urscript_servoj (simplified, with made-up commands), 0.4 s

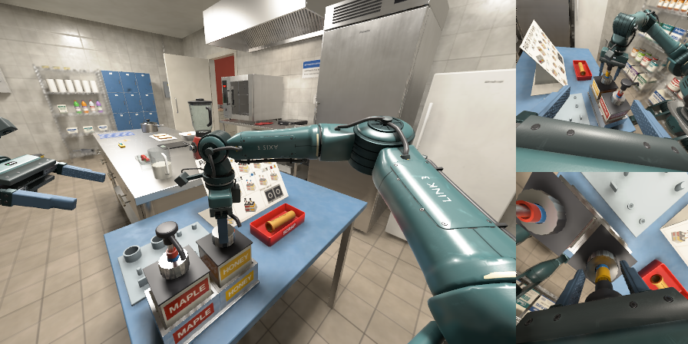R joints 115 31 -109 90 -69 85 -20, 493 -137 189, 0 0 -100, 96 -27 0, 64. L joints 89 31 -65 50 140 -91 -70, 573 118 323, -16 -91 -37, -99 17 0, 110. Torso joints 330. Base. Camera 112 -42 496, 83 -42 -38, -45 -89 0
right: servoj([2.0042, 0.5354, -1.8953, 1.5649, -1.1986, 1.4816, -0.3443])
right: rq_move(108)
left: servoj([1.5607, 0.5361, -1.1321, 0.8760, 2.4475, -1.5856, -1.2241])
left: rq_move(0)
set_torso([0.330])
set_base([0.000, 0.000, 0.0000])

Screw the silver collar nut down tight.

right: servoj([2.0152, 0.5331, -1.9102, 1.5665, -1.1893, 1.4717, -0.1638])
right: rq_move(131)
